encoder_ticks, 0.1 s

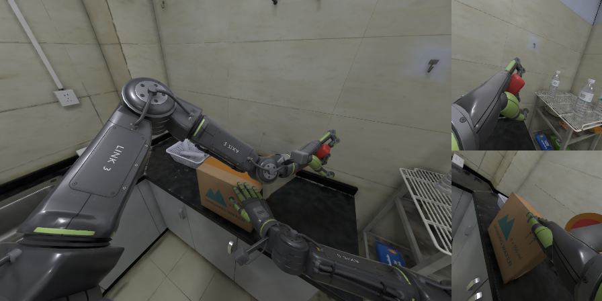R joints 62 23 -90 120 4 -59 70, 424 95 967, 35 31 -88, 66 58 47, 29, tips 55 104 74, 26 142 99, 4 153 102, -18 145 98, -40 122 86. L joints 118 16 -129 105 -28 -40 -161, 528 -129 1184, 17 -90 -41, -87 6 -50, 22, tips -3 -25 122, 35 -84 73, 5 -40 65, -10 -34 64, -20 -34 64. Torso joints 466. Base. Head 23 34. Camera 103 30 1455, 77 33 -55, 39 -92 0
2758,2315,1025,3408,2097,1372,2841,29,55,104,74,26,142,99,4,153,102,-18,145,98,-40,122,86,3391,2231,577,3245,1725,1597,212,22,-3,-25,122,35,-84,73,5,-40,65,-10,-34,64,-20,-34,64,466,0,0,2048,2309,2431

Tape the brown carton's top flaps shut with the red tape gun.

2766,2311,1018,3398,2134,1376,2831,13,56,104,75,27,144,96,8,143,112,-16,138,105,-40,123,84,3431,2174,561,3221,1783,1622,182,19,-5,-29,121,35,-84,71,6,-42,58,-11,-35,54,-19,-34,58,466,0,0,2048,2309,2431
